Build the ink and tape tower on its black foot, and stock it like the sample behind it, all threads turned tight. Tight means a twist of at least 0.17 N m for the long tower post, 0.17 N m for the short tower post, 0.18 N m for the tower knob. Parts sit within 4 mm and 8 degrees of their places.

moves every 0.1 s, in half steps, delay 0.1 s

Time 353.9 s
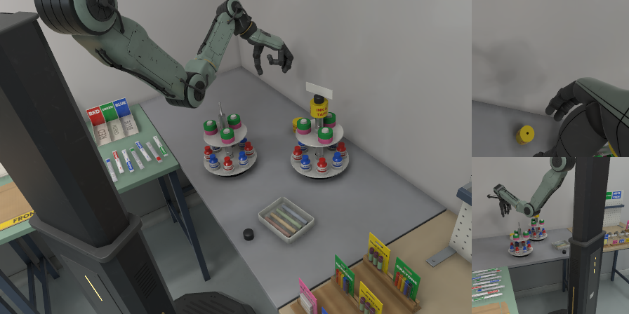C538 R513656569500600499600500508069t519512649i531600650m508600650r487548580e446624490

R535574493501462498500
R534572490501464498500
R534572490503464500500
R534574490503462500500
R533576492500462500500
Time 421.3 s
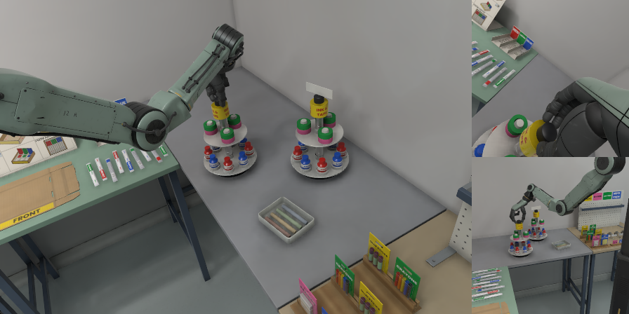C538 R464652522501600500445500584033t519530648i531582650m508582650r487549579e433608434

R498498499499450502500
R500498500499454502500
R500498500500460500500
R500498500500470500500
hold
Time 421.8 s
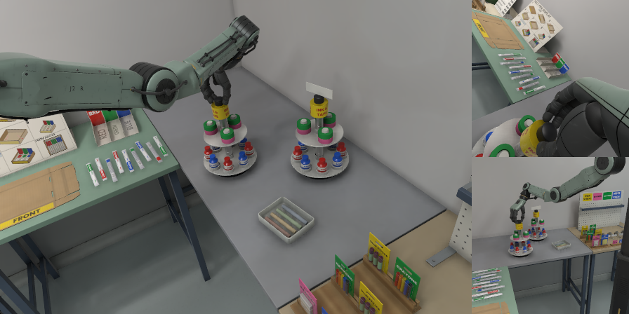C538 R464652522500600500415500553033t519530648i531582650m508582650r487549579e440590444

hold
R498500499500500500500
hold
hold
Rt500503500i500498500m500497500
Rt500504500i500496500m500495500
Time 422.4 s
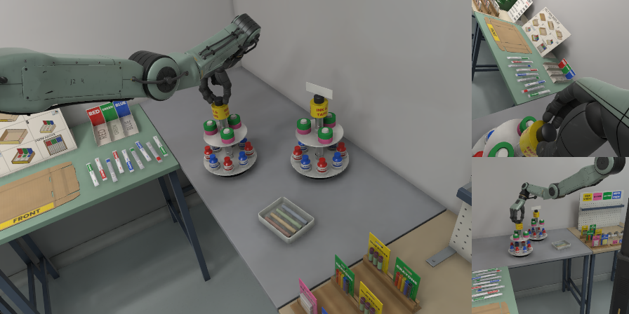C538 R464652522500600500413500550032t519531648i531581650m508582650r487549579e440589444

R501500498500502500500t500504500m500495500
R500500500500506500500t500499500i500496500m500495500
R500500500500518500500i500496500m500499500
R500500500498532499500t501501500i500501500m500499499
R501502498500538500500t501507499i499500500m500497499r500500499
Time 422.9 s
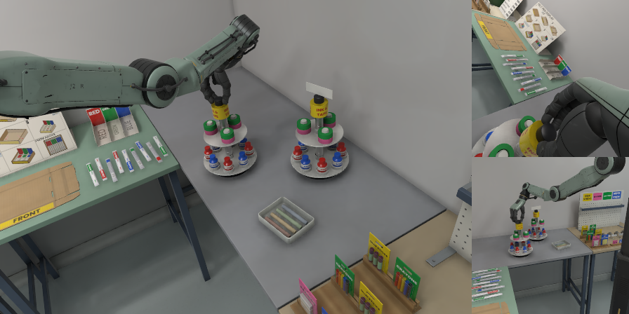C538 R464652522500600500419500558028t519531649i531577650m508578650r487549579e439592443

R501500498500546500500t501512498i499497499m499494498r500500496
R500500500500554500500t501513497i499495499m499493498
R497500500500560500500i499494498r500500496
R497500500500566500500t501512497i499493498m500493497r500500497
R499502502500572500500t502512497r500500497
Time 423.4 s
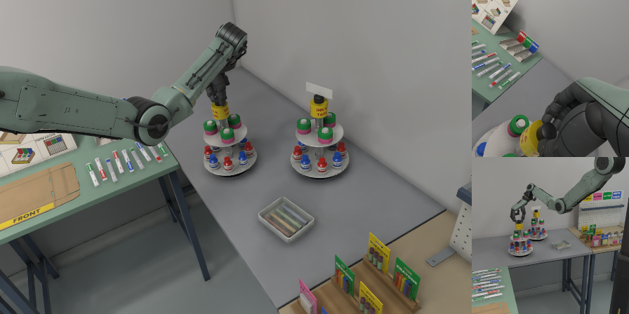C538 R464652522500600500457500590024t519534648i531577650m508577650r487549575e431610432

R500500500501574498500i499494499r500501497
R500500500501574498500i499495499r500501497
R499502502500574500500
R499502502498574499500r500501497
R499502502498572499500
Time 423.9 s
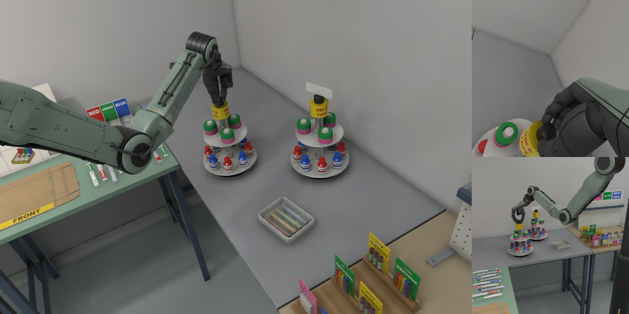C538 R464652522499600500525500597024t519534648i531577650m508576650r487550570e418624424

R499502502498570499500
R499502502498570499500r500501499
R499502502498572499500
R499500502498572499500
R499502502498572499500
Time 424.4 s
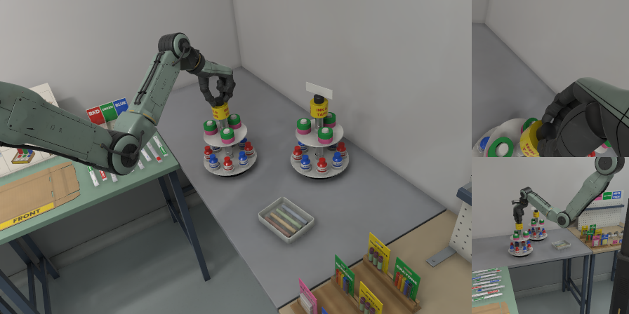C538 R464652522499600501581500559024t519534648i531577650m508576649r487551568e409626426

R499502502498574499500
R502500501497576500500
R502500501497578500500
R500502500496576499500
R499500502496574499500
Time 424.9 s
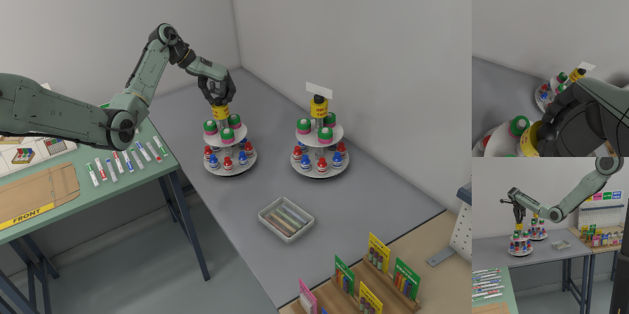C538 R464652522500600501600500492024t519534648i531577650m508576649r487551568e406617439

R500500500497564500500
R500500500499554502500
R500500500499550502500
R500500500497546500500
R500500500497540500500
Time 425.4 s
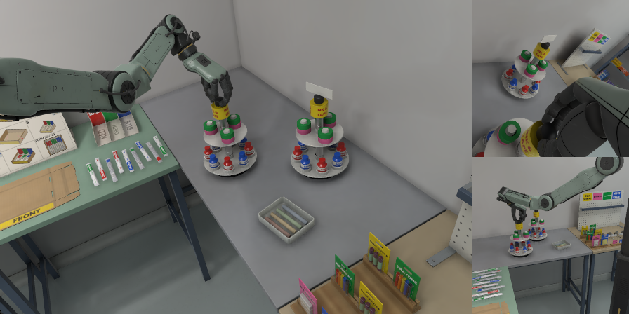C538 R464652522500600501580500441024t518534648i530577650m508576649r487551568e409600454

R500500500499532502500
R501500498499518502500
hold
hold
R501500498500500500500t501512497m500495498
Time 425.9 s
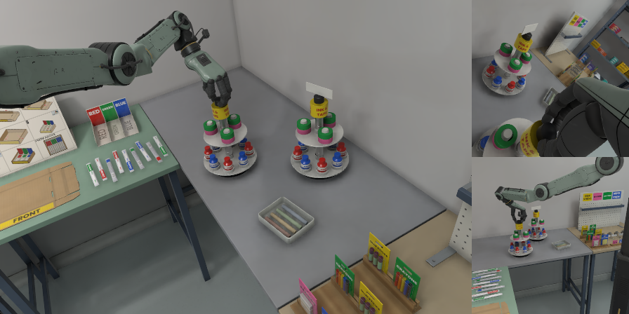C538 R464652522500600500568500426024t519534648i531577650m508576649r487551568e413586461

Rt501506499i500498499m500497499
R501500498500498500500t500499500i500501500m500499500
R500500500500496500500m500501500
R500500500500494500500i500501500
R500500500500482500500t500500499i500501500m500502500
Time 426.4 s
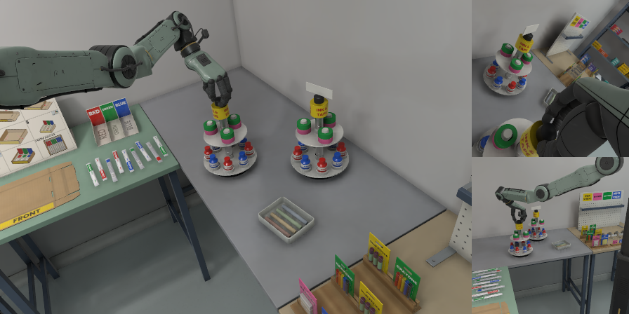C538 R464652522500600500569500428027t519532649i531578650m508577650r487551568e412588460

R500500500500468500500t500499500i500502500m500502500
R500500500500462500500t500497500i500503500m500503500
R500500500500456500500
R498500499500448500500t500499500i500502500m500503500r500499502
R498502499501444498500r500498506
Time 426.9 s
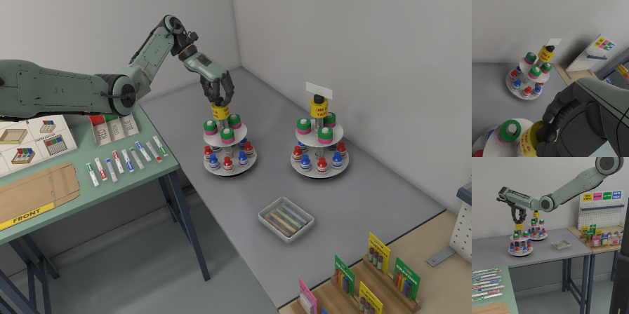C538 R464652522500600499591500460033t519529648i531581650m508581650r487551568e408605450

R500502500501436498500t501501500r500497508
R500502500502426501500i500501500r500498508
R500500500502422501500r500499505
R501500498500422500500r500500503
R500500500500422500500r500500502
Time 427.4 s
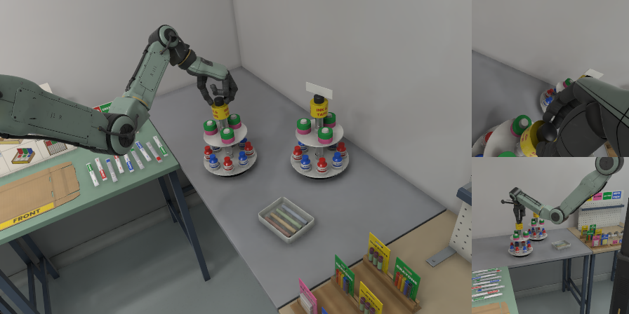C538 R464652522500600500598500520034t519530648i531582650m508582650r487548578e406619437

R502500501502424501500
R502500501502426501500
R500502500502428501500
R500502500502428501500
R503500500500430503500
